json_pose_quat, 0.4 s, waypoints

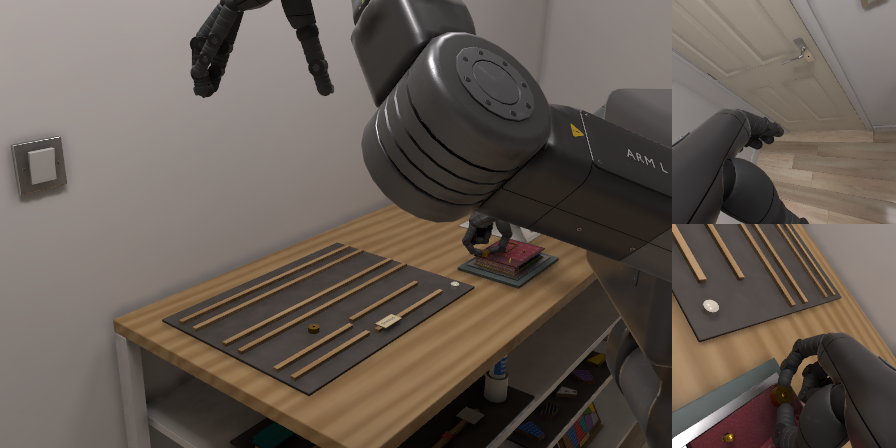R 129 -678 36, 0 0 -100, 100 -8 0, 4, tips 12 33 107, 23 61 109, 6 44 69, -10 41 62, -21 40 56. L 465 82 531, 0 0 -100, -100 0 0, 96, tips 15 12 123, 21 -106 124, 4 -106 125, -13 -107 122, -28 -104 102. Base. Camera 331 787 646, 8 -93 -35, -100 -9 0
{"right": {"position": [0.129, -0.678, 0.036], "rotation": [0.002, 0.734, 0.679, 0.001], "gripper": 0.004, "thumb": [0.012, 0.033, 0.107], "index": [0.023, 0.061, 0.109], "middle": [0.006, 0.044, 0.069], "ring": [-0.010, 0.041, 0.062], "little": [-0.021, 0.040, 0.056]}, "left": {"position": [0.465, 0.082, 0.531], "rotation": [0.001, 0.707, -0.707, 0.000], "gripper": 0.096, "thumb": [0.015, 0.012, 0.123], "index": [0.021, -0.106, 0.124], "middle": [0.004, -0.106, 0.125], "ring": [-0.013, -0.107, 0.122], "little": [-0.028, -0.104, 0.102]}, "base": [0.000, 0.000, 0.000]}

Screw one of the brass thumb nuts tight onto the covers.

{"right": {"position": [0.129, -0.678, 0.035], "rotation": [0.002, 0.734, 0.679, 0.000], "gripper": 0.000, "thumb": [0.020, 0.034, 0.105], "index": [0.018, 0.058, 0.107], "ring": [-0.010, 0.041, 0.061], "little": [-0.022, 0.040, 0.055]}}
